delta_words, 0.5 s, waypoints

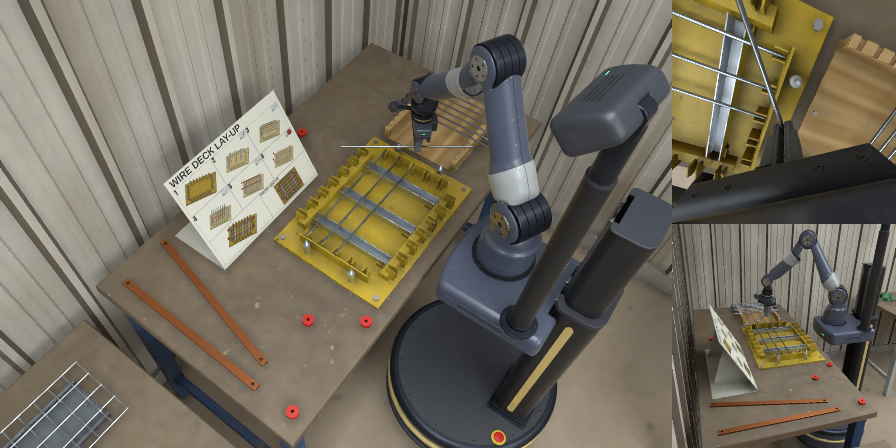R 245 1288 1205, 1 100 1, 0 -1 100, 5. Base. Camera 2220, 0 81 58, 100 0 0

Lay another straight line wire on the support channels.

R left 49 up 1 near 105 tipnear 1 ccw 32 close 5 B500500500
